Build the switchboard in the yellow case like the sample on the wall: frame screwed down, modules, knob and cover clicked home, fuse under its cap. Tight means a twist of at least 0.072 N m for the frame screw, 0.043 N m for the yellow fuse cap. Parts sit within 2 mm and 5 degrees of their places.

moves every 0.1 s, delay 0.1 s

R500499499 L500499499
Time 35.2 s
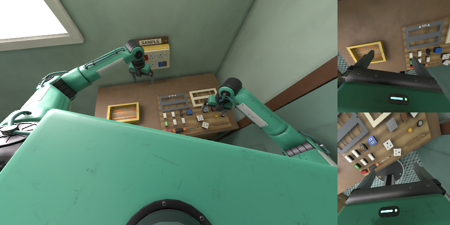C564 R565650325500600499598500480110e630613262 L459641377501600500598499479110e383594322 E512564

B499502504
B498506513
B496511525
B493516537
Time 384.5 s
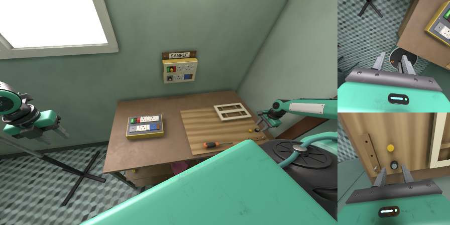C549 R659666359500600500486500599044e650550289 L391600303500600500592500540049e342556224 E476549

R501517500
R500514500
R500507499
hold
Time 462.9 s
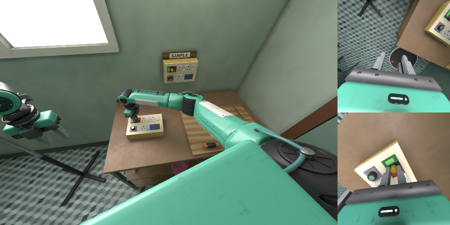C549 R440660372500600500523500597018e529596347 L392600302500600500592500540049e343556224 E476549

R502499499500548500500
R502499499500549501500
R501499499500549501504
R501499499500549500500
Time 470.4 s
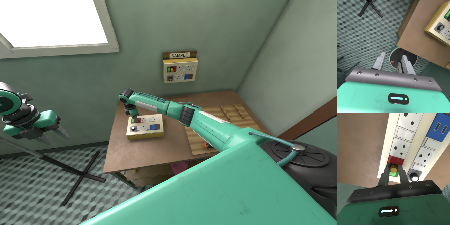C549 R440660373500600500570500429027e528607340 L392600302500600500592500540049e343556224 E476549

R501499499500450500500e501488507
R501499499500450500500
R502498500500451500500
R502499499499451500500
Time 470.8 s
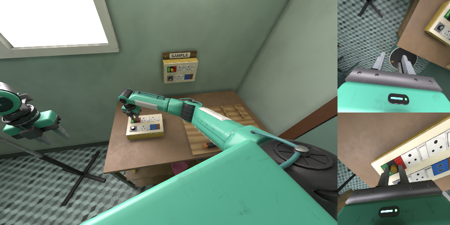C549 R440660372500600500600500498027e529602343 L392600302500600500592500540049e343556224 E476549

R502498500500451500500e499489506
R501499499500450500500
R501499499500450500500
R501499499499451500500
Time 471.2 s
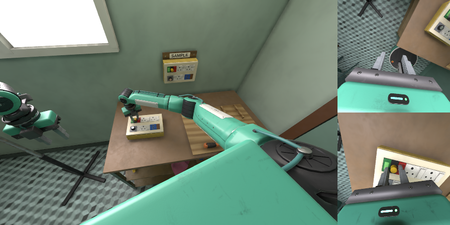C549 R440660372500600500573500568027e529598346 L392600302500600500592500540049e343556224 E476549

R501499500499450500500e498489504
R501498500500451500500
R502498500500463500500
R502499500500482500500
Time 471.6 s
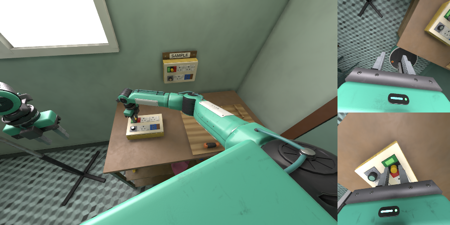C549 R440660372501600500518500598027e529595347 L392600302500600500592500540049e343556224 E476549

hold
hold
R501499499500501501495
hold
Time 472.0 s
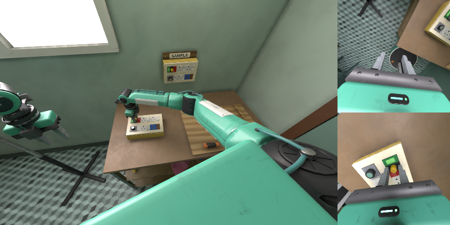C549 R440660373500600500509500600022e530595347 L392600302500600500592500540049e343556224 E476549

R502499499500500500495
hold
R501499499500500500495
hold
R501499499500500500495
R501499499500500500504
hold
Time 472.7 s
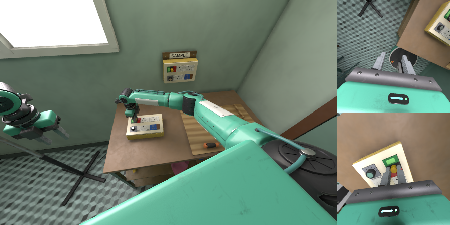C549 R440660372500600500509500600018e530595347 L392600302500600500592500540049e343556224 E476549

hold
R501499499500521500500
R501499499500542500500
R501499499500548500500e498506496
R502499499500548500500
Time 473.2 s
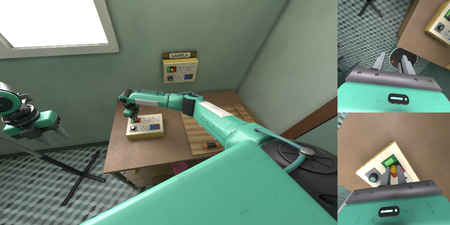C549 R440660372500600500540500592019e529596346 L392600302500600500592500540049e343556224 E476549

R502499499500549500500
R501499499500549501500
R501499499500549501500e497507496
R501499499500548500500
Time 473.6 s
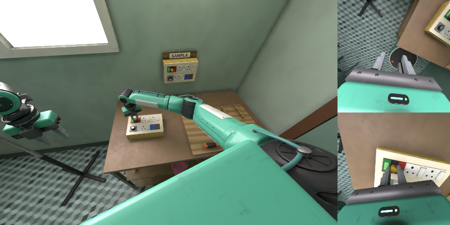C549 R440659372500600500595500532019e529601344 L392600302500600500592500540049e343556224 E476549

R501499500500549500500
R501499500500549500500
R501499499500549500504
R501500499501549500500e496507494
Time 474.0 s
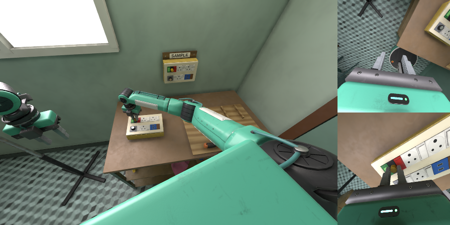C549 R440659372500600499591500459019e528605341 L392600302500600500592500540049e343556224 E476549

R501500499501549500500
R502500500500545500500
R501500499500527500500
R501499499500510500500
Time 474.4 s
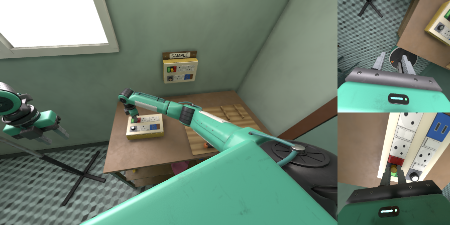C549 R440660373500600500545500411019e527608339 L392600302500600500592500540049e343556224 E476549

hold
hold
R502498500
R502497499
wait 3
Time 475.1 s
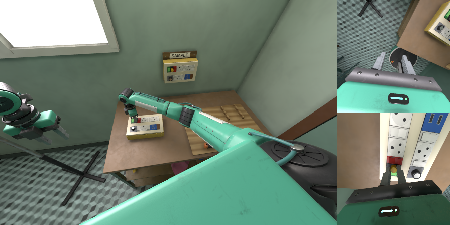C549 R440659372500600500542500409018e527609339 L392600302500600500592500540049e343556224 E476549

R502498499500500500492
hold
R502499499
R502499499500503500500
R501499500500515500500
R501499500500525500500
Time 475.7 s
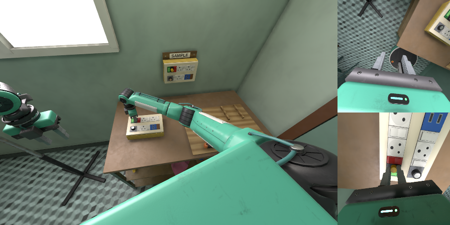C549 R440660373500600500533500406018e527609338 L392600302500600500592500540049e343556224 E476549

R501499499500519500500e497501499
hold
hold
hold
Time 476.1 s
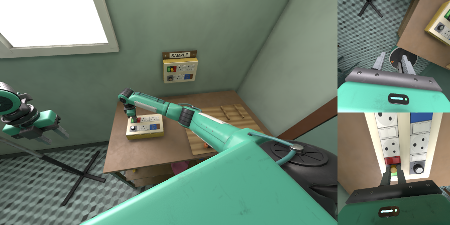C549 R440659373500600500517500402018e527609338 L392600302500600500592500540049e343556224 E476549

R502499499500501500514
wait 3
R501499500
hold
hold
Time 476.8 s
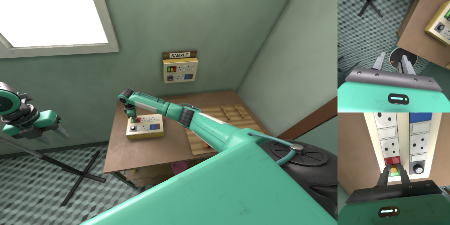C549 R440659373500600500516500401032e527610338 L392600302500600500592500540049e343556224 E476549

hold
R501489499
R502479499
R505468498
R510460496500500500528
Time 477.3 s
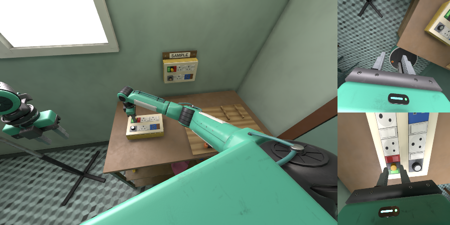C549 R441653372500600500516500401032e528608340 L392600302500600500592500540049e343556224 E476549

R520459491
R530465486e526497508
R538472484
R541476482
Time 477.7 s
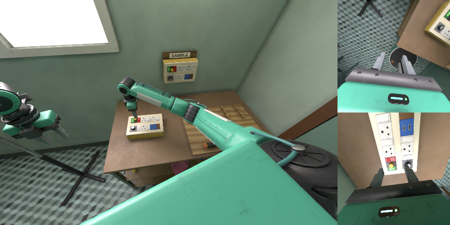C549 R450637368500600500516501401060e539607343 L392600302500600500592500540049e343556224 E476549

R540480482e536499506
R537483484e538486512
R529487487e533480513
R520491491e522482510
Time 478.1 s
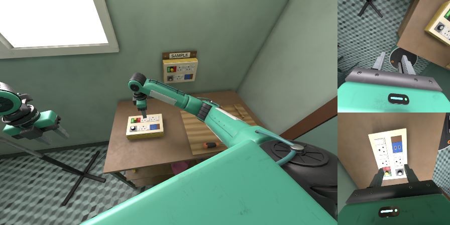C549 R466629361500600501516501401060e555603347 L391600302500600500592500540049e342556224 E476549

R510495495e511490505
hold
hold
hold
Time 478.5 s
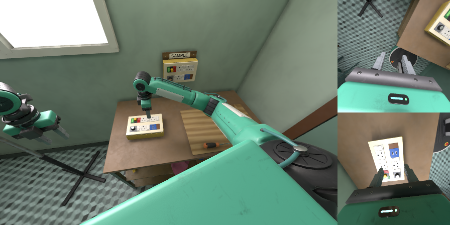C549 R470627359500600500517500401060e558600348 L391600302500600500592500540049e342556224 E476549

hold
hold
hold
hold
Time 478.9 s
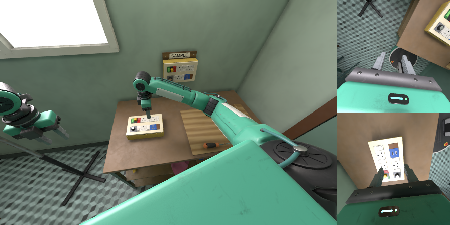C549 R470627359500600500516500401060e557600348 L391600302500600500592500540049e342556224 E476549

hold
hold
hold
hold
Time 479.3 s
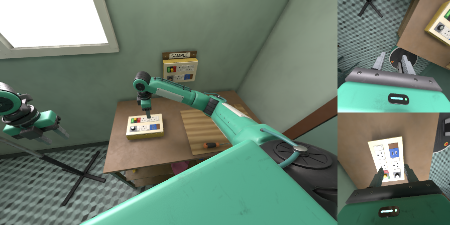C549 R470627359500600500516500401060e557600348 L392600302500600500592500540049e342556224 E476549

done
